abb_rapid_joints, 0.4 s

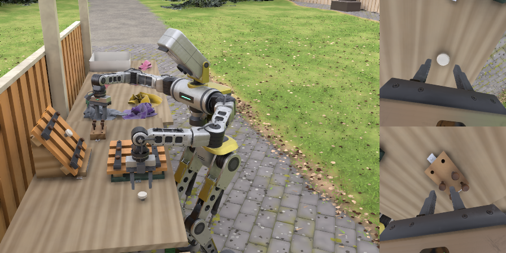R joints 89 79 -81 105 92 -98 -5, 393 -404 109, 0 0 -100, 52 -86 0, 34. L joints 84 42 -78 69 83 -96 -93, 551 299 68, 0 0 -100, -88 48 0, 55. Torso joints 368. Base. Camera 1168 1409 818, -56 -74 -37, -80 61 1
T_ROB_R: MoveAbsJ [89.5,78.8,-80.6,104.6,92.1,-98.5,-5.1], vmax, fine, tool0;
T_ROB_R: g_MoveTo 34.4;
T_ROB_L: MoveAbsJ [83.8,41.8,-77.8,68.5,82.6,-95.6,-92.8], vmax, fine, tool0;
T_ROB_L: g_MoveTo 55.2;
Set_torso [367.7];
Set_base [0.0,0.0,0.0];

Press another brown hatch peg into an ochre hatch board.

T_ROB_R: MoveAbsJ [87.0,79.1,-82.9,105.1,90.4,-94.0,-5.1], vmax, fine, tool0;
T_ROB_L: MoveAbsJ [83.4,41.8,-77.9,68.6,82.5,-95.2,-92.8], vmax, fine, tool0;
Set_torso [371.0];
